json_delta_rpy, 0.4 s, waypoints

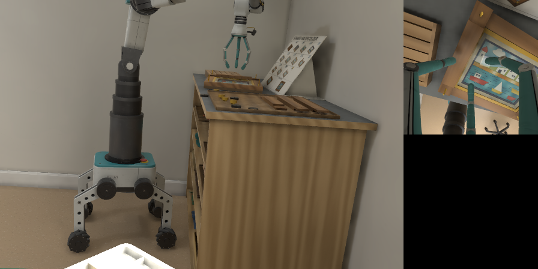R 522 -33 892, 0 1 -100, -36 -93 -1, 68, tips 0 -41 199, 35 21 200, -34 20 200. Base. Camera -104 -1951 1016, 24 94 -23, 97 -22 8

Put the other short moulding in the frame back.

{"arm": {"position": {"x": -11.4, "y": -158.9, "z": 0.4}, "rotation": {"roll": -0.2, "pitch": -0.1, "yaw": -21.9}, "thumb": {"thumb_x": 0.0, "thumb_y": 1.0, "thumb_z": 0.0}, "index": {"index_x": 0.4, "index_y": 0.1, "index_z": 0.0}, "middle": {"middle_x": -0.4, "middle_y": 0.1, "middle_z": 0.0}}, "base": {"forward": 0.0, "left": -0.3, "turn_left": 0.0}}
